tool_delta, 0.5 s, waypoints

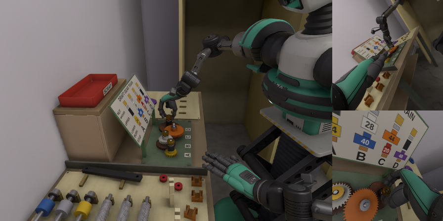R -7 470 827, -2 100 -2, -81 0 59, 30, tips 16 24 124, 24 69 125, 6 70 126, -10 40 65, -21 40 58. L 171 495 440, -24 88 40, 47 47 -75, 28, tips 55 -104 74, 26 -141 101, 5 -153 102, -18 -145 97, -40 -122 85. Base. Camera 547, -2 47 88, 100 3 0

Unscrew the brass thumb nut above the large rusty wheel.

R501500499499498584490t499506501i500494500m500496499r500500501l500499501 L500500500500500500501t500500499i500497496m500500500r500500500l500500500 B500500500
